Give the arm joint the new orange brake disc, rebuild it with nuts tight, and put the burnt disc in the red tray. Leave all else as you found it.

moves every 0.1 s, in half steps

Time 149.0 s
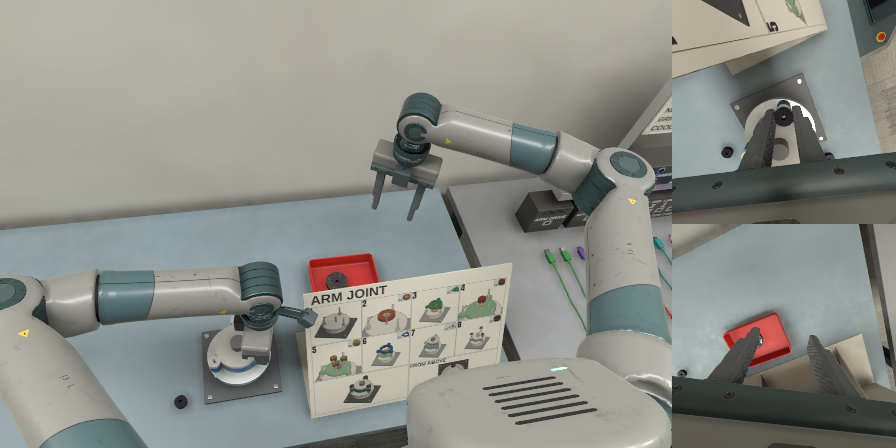C554 R546719417500600500594500466069e624652383 L480748345500600500483500401025e401665320

L500502498500644500500
L500502498500644500500e506468511
L501502496500644500500
L501502496500644500500
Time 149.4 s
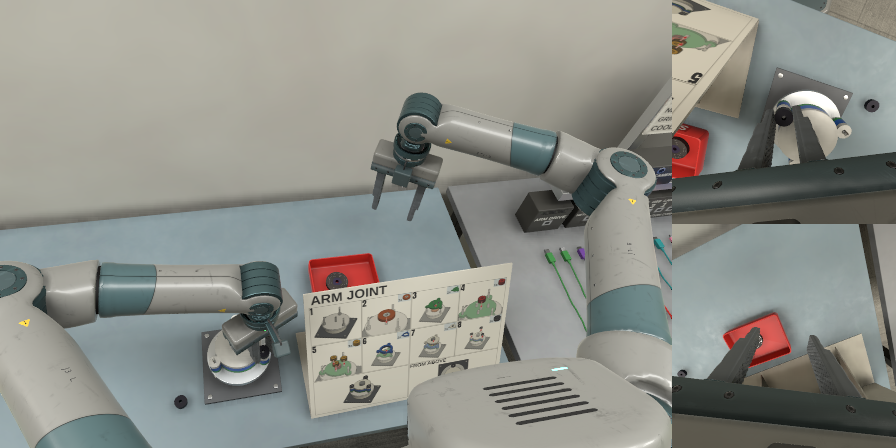C554 R546719417500600500594500466069e624651383 L480748345500600500414500448025e401659322

L501502496500644500500
L501502496500644500500e512472512
L501502496500644500500
L501502496500642500500
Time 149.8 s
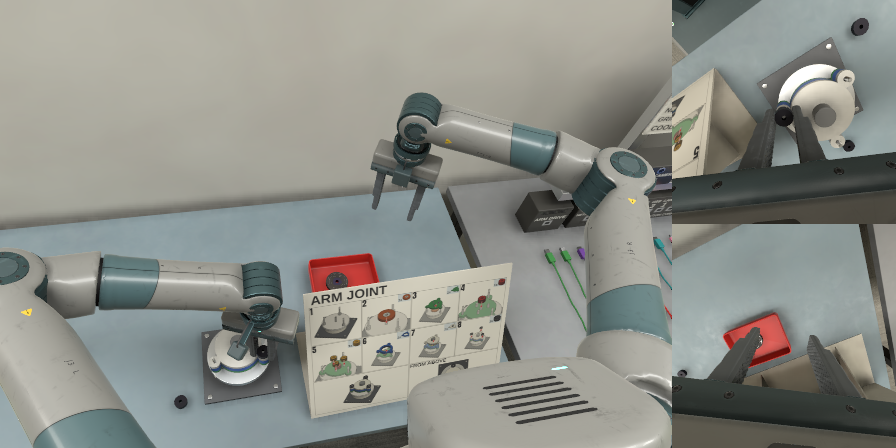C554 R546719417500600500594500466069e624651383 L480748345500600500405500530025e403654323

L501502496500606500500
L501502496500556500514
L501502496500484500512e504502503
L500500498500422500500
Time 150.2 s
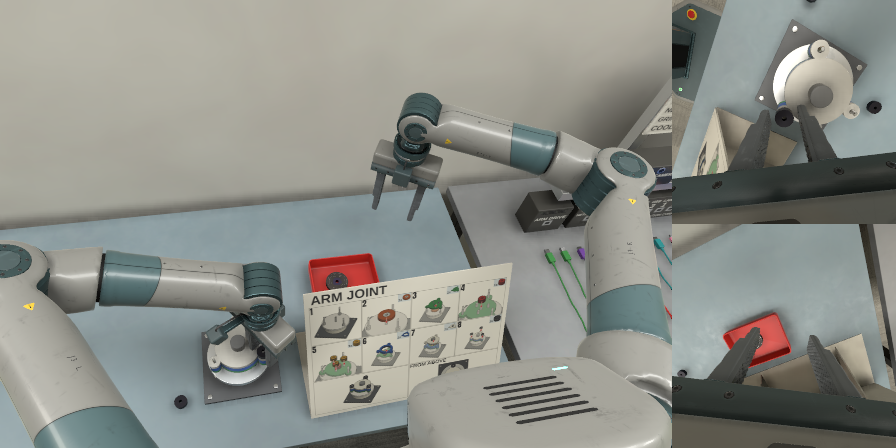C554 R546719417500600500594500466069e624652383 L480749345500600500425500566037e403652324

L500498498500380500500
L498496498500362500500
L498498498500356500500e494530491
L498498498500356500500
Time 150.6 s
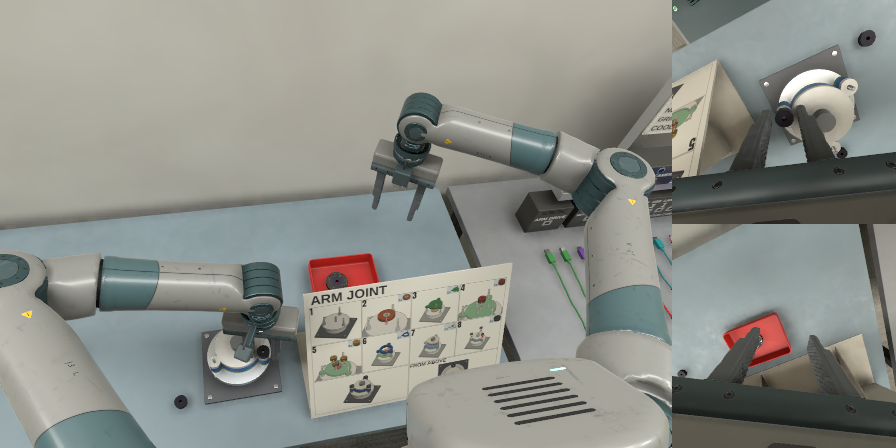C554 R546719417500600500594500466069e624652383 L480749345500600500400500497037e402656323

L500498498500356500500
L500498498500356500500
L500500498500356500500e497532491
L500500498502356500500
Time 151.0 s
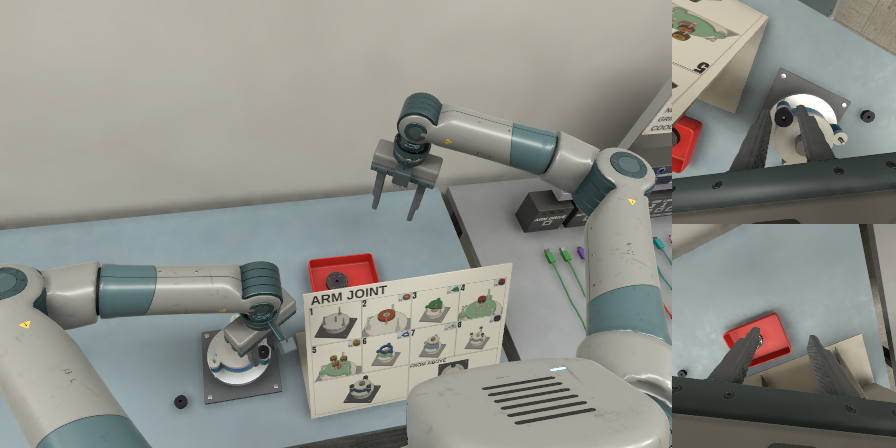C554 R546719417500600500594500466069e624652383 L480749345500600499437500423037e401662321

L500498498502356500500
L500498498500356500500
L500498498500356500500e499530492
L500500498500356500500
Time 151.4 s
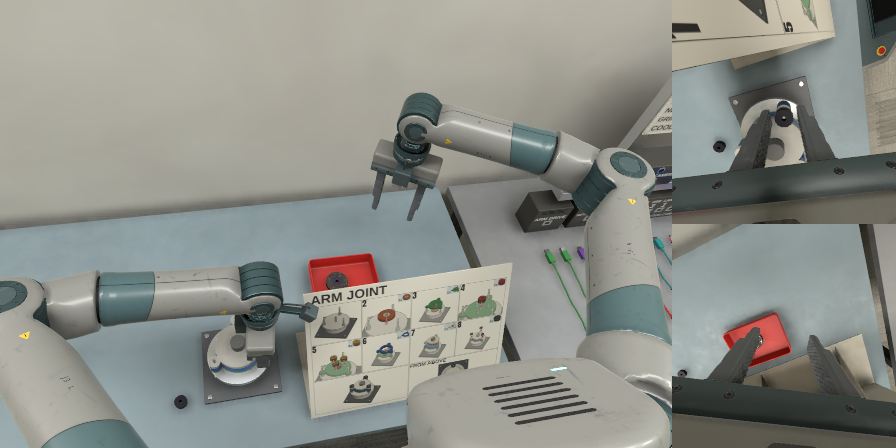C554 R546719417500600500594500466069e624652383 L480749345500600500517500401037e401668319

L500498498500356500500
L500498498500356500500
L498498498502356500500e502532490
L500500498502356500500
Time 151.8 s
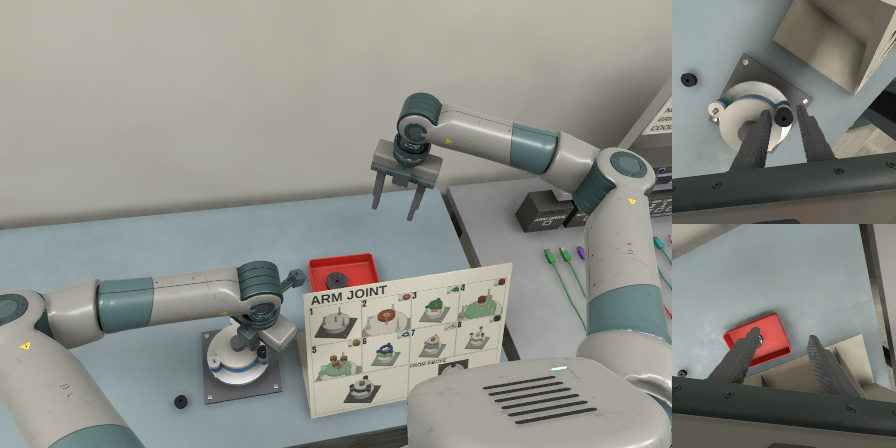C554 R546719417500600500594500466069e624652383 L480748345500600500586500448037e400673317

L500500498500356500500
L500498498500356500500
L500498498500356500500e504532490
L500498498500356502500
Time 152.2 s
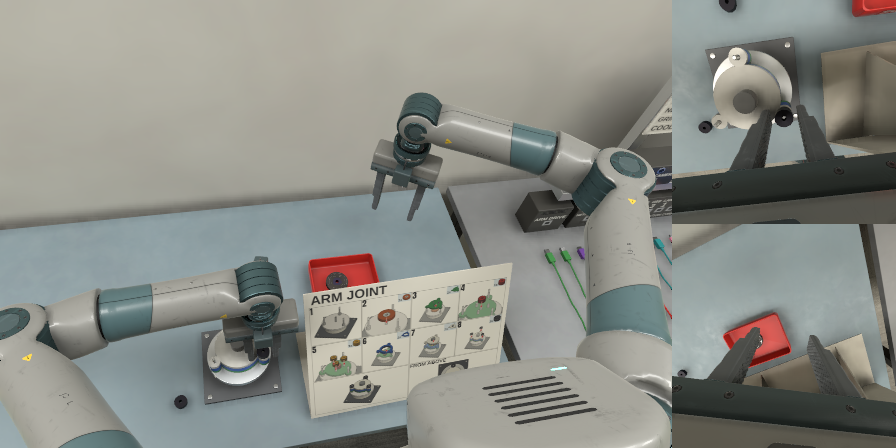C554 R546719417500600500594500466069e624652383 L480749345500600500598500520037e401679315

L500498498500356502500
L500500498500356500500
L500500498502356500500e506536489
L499500496500386500500
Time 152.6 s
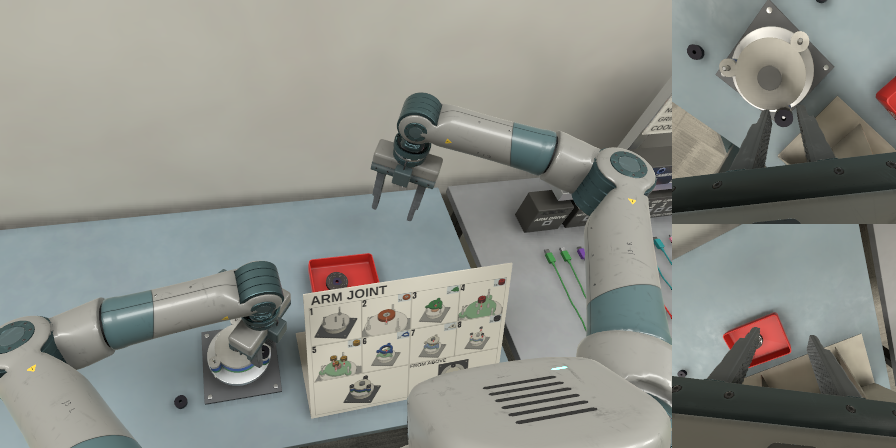C554 R546719417500600500594500466069e624652383 L480749345500600500539500592037e401686313

L501498496500432500500
hold
L500498498
hold
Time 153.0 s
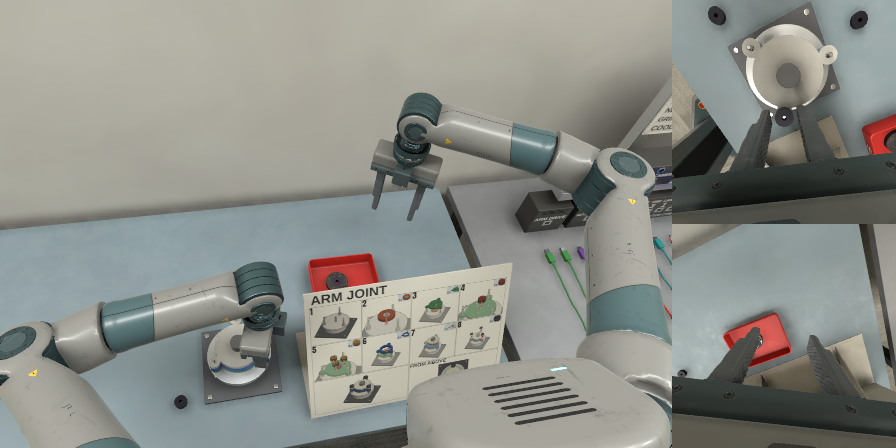C554 R546719417500600500594500466069e624652383 L480748345500600500510500599037e402687313

hold
L500498498500548500463
L500498498500594500500
L500498498500630500500e496464513
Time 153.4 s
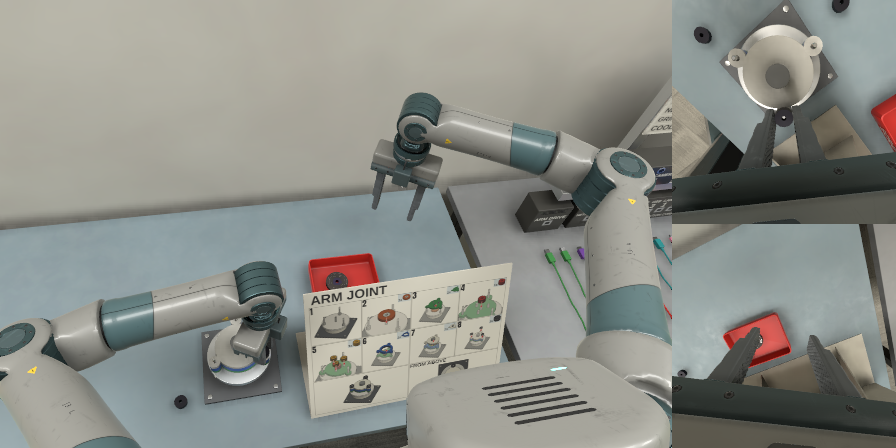C554 R546719417500600500594500466069e624652383 L480749345500600500542500591024e402686313

L500498498500640500500
L500498498500644500500
L500498498500644500500e496460513
L500498498502644500500
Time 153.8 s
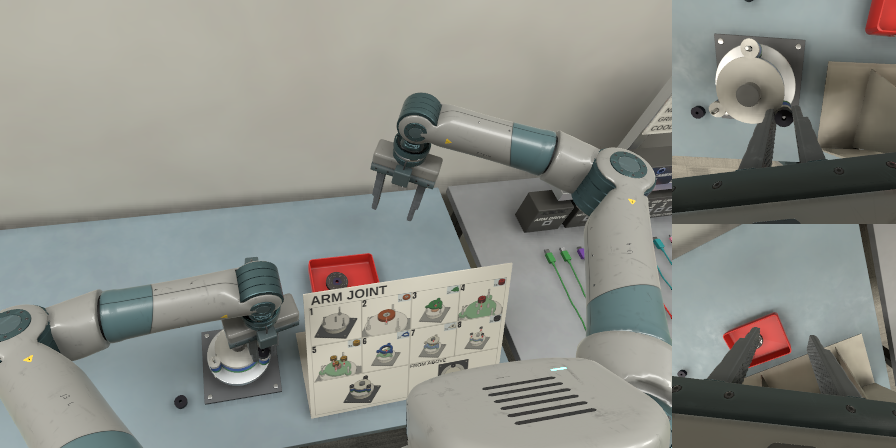C554 R546719417500600500594500466069e624652383 L480749345500600500596500529024e401680315

L500498498500644500500
L500498498500644500500
L500498498500644500500e500464512
L500498498500644500500
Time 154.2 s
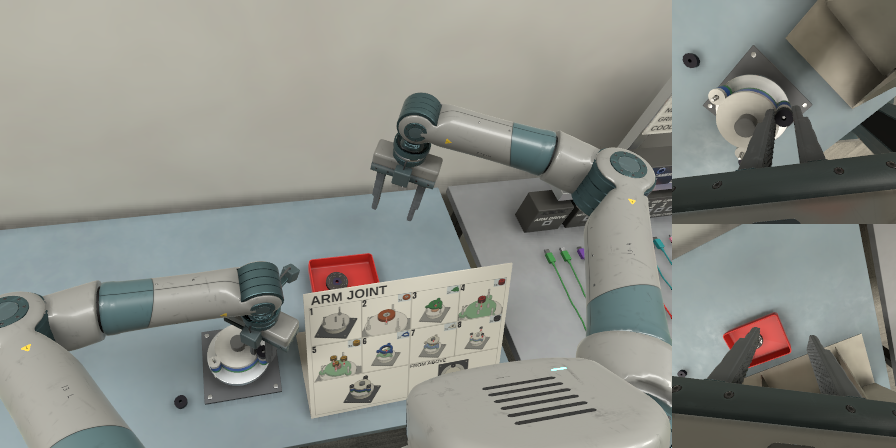C554 R546719417500600500594500466069e624652383 L480749345500600500585500447024e400674317

L500498498500644500500
L500498498500644500500
L500498498500644500500e502468511
L500498498500644500500
